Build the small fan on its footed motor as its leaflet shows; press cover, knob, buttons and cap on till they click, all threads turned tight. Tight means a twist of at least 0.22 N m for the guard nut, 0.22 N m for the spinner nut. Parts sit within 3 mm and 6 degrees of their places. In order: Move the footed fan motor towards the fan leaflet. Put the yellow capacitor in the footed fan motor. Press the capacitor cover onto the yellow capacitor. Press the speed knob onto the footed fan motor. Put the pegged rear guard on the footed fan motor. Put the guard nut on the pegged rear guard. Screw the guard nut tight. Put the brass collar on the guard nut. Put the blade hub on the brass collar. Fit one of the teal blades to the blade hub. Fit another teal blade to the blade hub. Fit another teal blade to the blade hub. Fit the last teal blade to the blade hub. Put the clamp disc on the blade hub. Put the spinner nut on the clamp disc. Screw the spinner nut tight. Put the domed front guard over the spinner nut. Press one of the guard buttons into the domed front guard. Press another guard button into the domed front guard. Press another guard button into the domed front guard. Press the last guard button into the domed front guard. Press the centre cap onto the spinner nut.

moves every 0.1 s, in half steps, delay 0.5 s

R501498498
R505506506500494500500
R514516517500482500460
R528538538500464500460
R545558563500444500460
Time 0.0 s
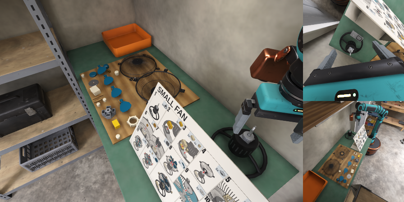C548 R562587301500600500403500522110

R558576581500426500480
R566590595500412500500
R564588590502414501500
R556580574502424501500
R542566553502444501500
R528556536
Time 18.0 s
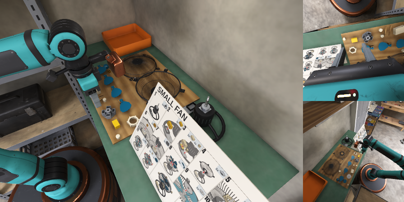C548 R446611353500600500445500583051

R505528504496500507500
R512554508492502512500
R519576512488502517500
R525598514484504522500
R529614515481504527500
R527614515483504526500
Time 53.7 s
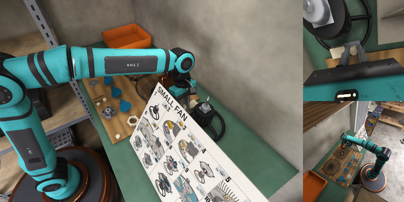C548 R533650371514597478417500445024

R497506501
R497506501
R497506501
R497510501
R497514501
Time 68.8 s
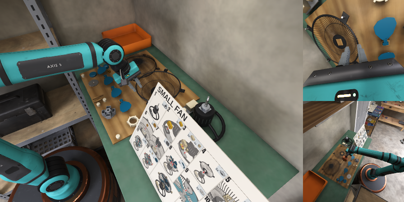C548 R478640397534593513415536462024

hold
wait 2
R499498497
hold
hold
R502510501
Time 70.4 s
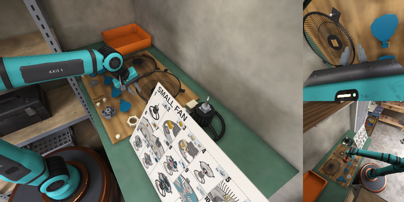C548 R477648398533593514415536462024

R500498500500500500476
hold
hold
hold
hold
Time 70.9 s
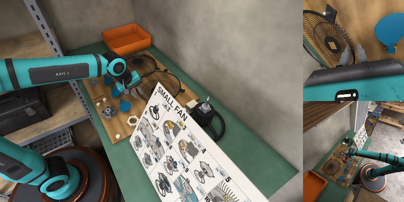C548 R479653399533593514415536462024

hold
R499478497
R503456497
R519420493
R539392489
R564370483
R581360477
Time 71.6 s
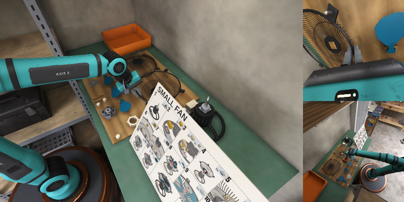C548 R479653399533593514415536462007

R590356474501506498500
R595356471500516500500
R596360470501544504500
R594368467499570508500
R587392469499584510500
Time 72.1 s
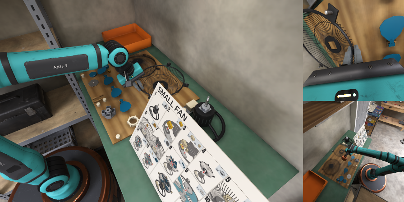C548 R484639398532594514415535462007

R581418471499584508500
R581444471497582503500
R586462468496584499500
R599478464493594496500
R608490463494600494500
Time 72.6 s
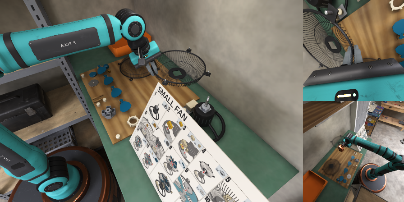C548 R502612392531595509408532478007

R597498466492592493500
R576506472494576494500
R550518480494558494500
R534534486494546492500
R519562492494534492500
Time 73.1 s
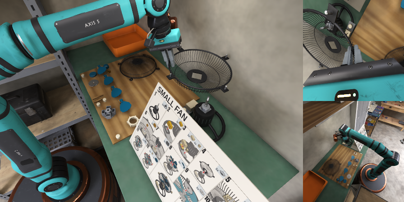C548 R519600386527596490410528532007

R510586495495524494500
R503592499
R498582499
R498560499499502497500
R498538499
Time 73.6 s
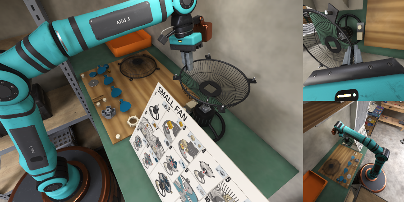C548 R534603381520595474438532572007

hold
R498506499
hold
hold
R498496499496500499500
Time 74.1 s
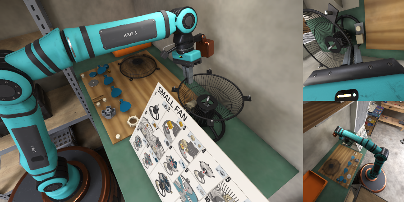C548 R535619380518594471447535577007

hold
hold
hold
R497498501
R497502503497498497500
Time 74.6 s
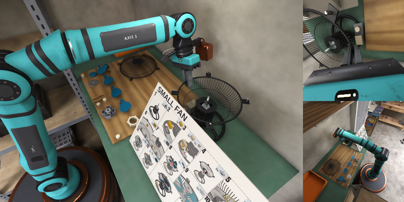C548 R535622380519594471447535577007

R497506503
R497508501
R497510501
R498510499
R498512499
R498512499
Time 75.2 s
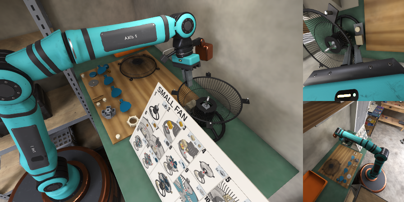C548 R535622381519593470447536577007

R498512499
R498512499
R498512499
R498512499
R498508499
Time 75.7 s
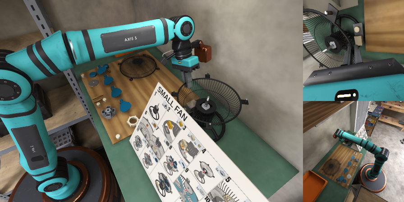C548 R535625381520593469447537576007

R498504499
hold
hold
hold
R498498499500500500510
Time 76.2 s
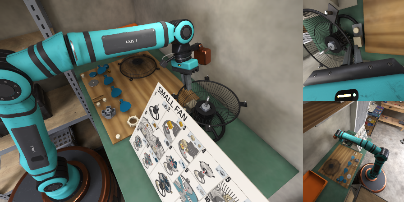C548 R535628381520593469447537576007

R498498499500500500509
hold
hold
hold
hold
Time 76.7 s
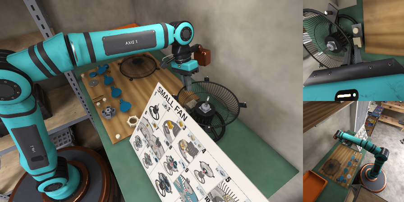C548 R535629381520593469447537576008

R494480505
R490462512
R479436521
R464424528500496500500
R438434531501482509500
R409456528503466516540
R383488513505452523540
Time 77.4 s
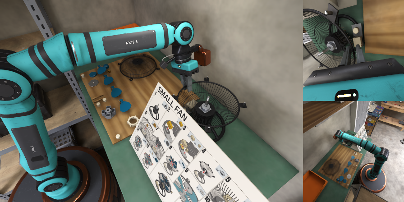C548 R535629381520593469447537576016

R364514492507442525540
R359538468509432526529
R361554449512422527500
R368566433515418526500
R374572422516420524500
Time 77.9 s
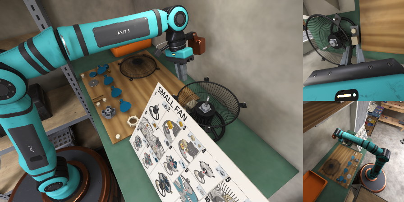C548 R528617386519594471440535572022

R377574417514422523500
R380574416514426523500
R388574422512430521500
R400574431511438518500
R428568450508456513500
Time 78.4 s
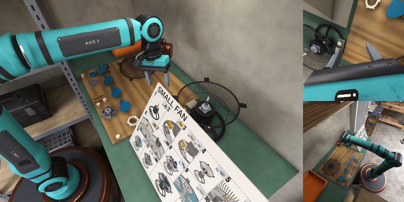C548 R502624381513598484410519538073

R453556468
R478536484
R490518493
hold
R496500499500500500500
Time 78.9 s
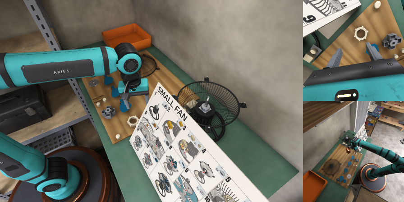C548 R479639366504600498401503490073

R498498499
hold
R498504499
R500516500500502500500
R500532500
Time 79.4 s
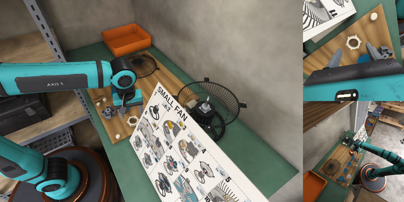C548 R474647362500600500402500480073

R500546500
R498552499500502500500
R498548499
R498536499
hold
hold
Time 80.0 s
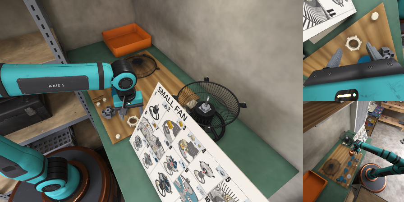C548 R474650362500600500402500480073

hold
R498498499500500500460
R498498499500500500460
R498498499500500500460
R498498499500500500490
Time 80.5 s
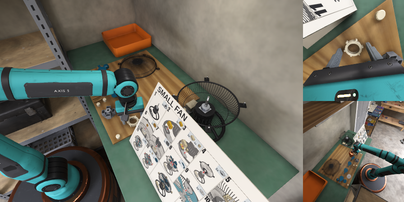C548 R474658362500600500402500481073

R498498499500500500490
R498498499500500500490
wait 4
R498480499
R498458499500498500500
R498420499500488500500
R498390499500474500500
R498362499500456500500
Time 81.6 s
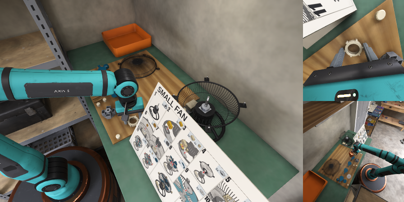C548 R474658362500600500402500481058

R498346499500444500500
R498336499500434500500
R498332499500432500500
R501332498500428500500
R507334498498426499500
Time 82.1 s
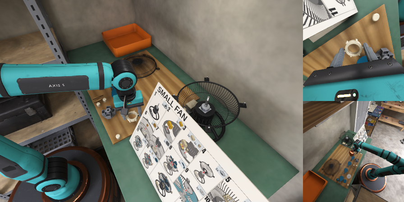C548 R474646362500600500404500474058

R523342499497420501500
R545354497497418501500
R576388497497420501500
R606424496500424500500
R633458496500430500500
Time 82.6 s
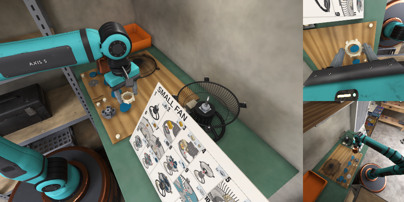C548 R474614362500600501424501435058

R652480496500438500500
R664494493498456499500
R668500494
R666510494
R661522495
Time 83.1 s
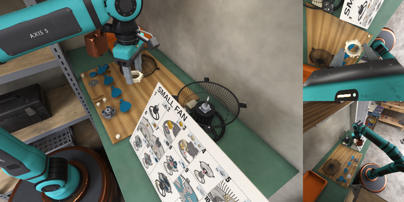C548 R486591361500600500468500405058

R655548495
R644572495
R627598496
R610614497501500498500
R583626497
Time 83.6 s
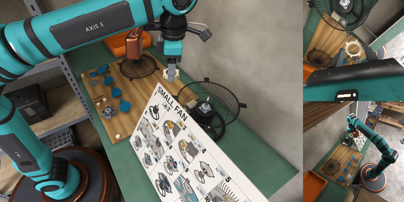C548 R517590360499600500491500400058

R559626498
R532612500
R513586500
R502558501
R497536501
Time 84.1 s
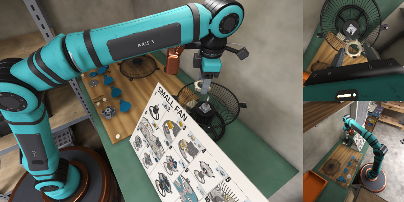C548 R544606359500600500491500400058

R497518501
hold
hold
hold
hold
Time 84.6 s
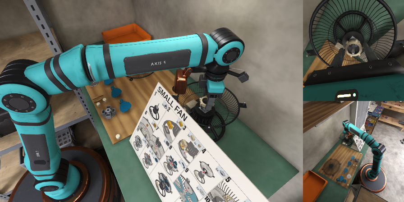C548 R550625359500600500492500400058

hold
R497496501
R497496503
hold
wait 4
R498498499
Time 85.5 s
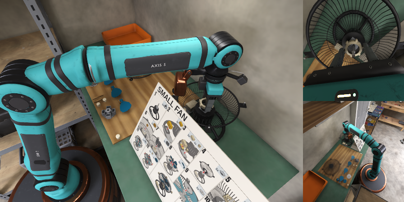C548 R550627359500600500491500400058

R498502499
R498506499
R498510499
R498512499
R497512501
R497512501
R497512501
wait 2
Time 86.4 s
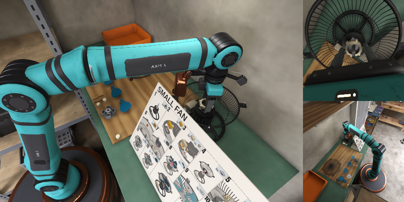C548 R550628359500600500491500400058

hold
R496498501500546500500
R497498501500592500500
R497498501500634500500
R497498501500650500500
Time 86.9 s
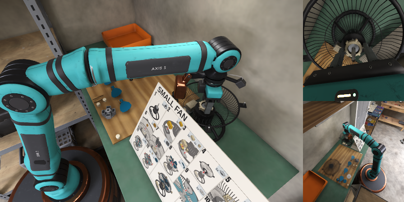C548 R550631359500600500491500400058

R497498503500654500500
R497498503500654500500
R497498501500654500500
R497498501501654498500
R497498501501654498500
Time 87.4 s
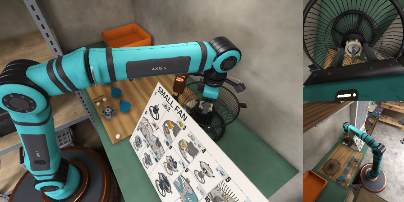C548 R550631359500600500457500410058

R497498501501654498500
R497498501501654498500
R499498502501654498500
R499498502501654498500
R499498502501654498500
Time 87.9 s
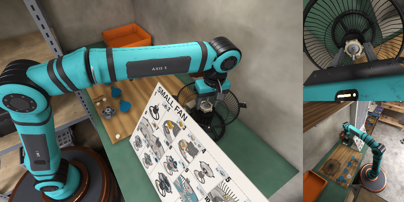C548 R550631359500600500400500492058

R497498501501654498500
R497498501501654498500
R497498501501654498500
R498498499500654500500
R498498499500654500500
